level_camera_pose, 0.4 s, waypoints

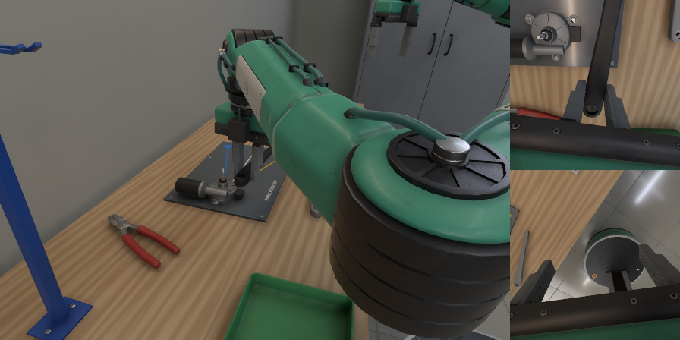R 358 103 869, 0 100 0, 88 0 47, 110. L -5 278 506, -1 100 2, 90 2 -44, 24. Camera 386, 2 48 88, 100 -3 0
R590526467500600500588500547110 L499569376499600502590502456024

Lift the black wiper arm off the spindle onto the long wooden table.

R590526468500600500588500547110 L509586353499600500597501475000
